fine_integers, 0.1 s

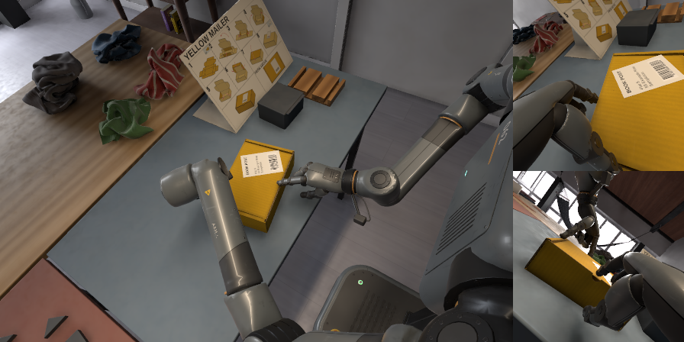R 424 -62 57, 55 11 -83, 81 17 56, 31, tips 21 25 124, 29 101 125, 6 44 75, -13 40 67. L 587 57 75, -30 -12 -95, -75 64 15, 71, tips 17 13 122, 29 -106 124, 6 -43 75, -13 -41 67. Base. Camera 230 311 794, 37 -41 -83, -83 -55 -10
42402,-6233,5669,17011,20894,6393,3126,2115,2487,12354,2858,10139,12500,560,4386,7498,-1305,3972,6689,58743,5663,7535,12115,-25410,-225,7107,1713,1299,12185,2903,-10568,12360,560,-4348,7513,-1313,-4054,6670,0,0,0

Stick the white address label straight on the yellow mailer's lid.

42175,-6265,5748,17104,20978,6330,3138,2126,2498,12355,2849,10205,12476,560,4415,7525,-1314,3971,6699,58646,5641,7063,12068,-25452,-94,5612,1591,720,12375,2910,-10478,12411,560,-4350,7525,-1317,-4059,6722,-6,-1,-4
